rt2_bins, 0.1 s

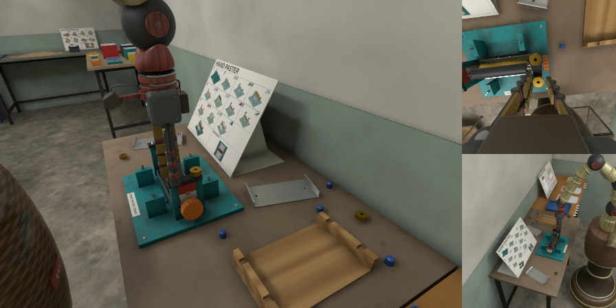R 430 90 140, -1 0 -100, 2 -100 0, 32. Base. Camera 388 -384 433, 30 82 -49, 93 -36 -3

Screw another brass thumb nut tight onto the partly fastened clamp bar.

0 128 128 128 129 127 166 193 128 128 128
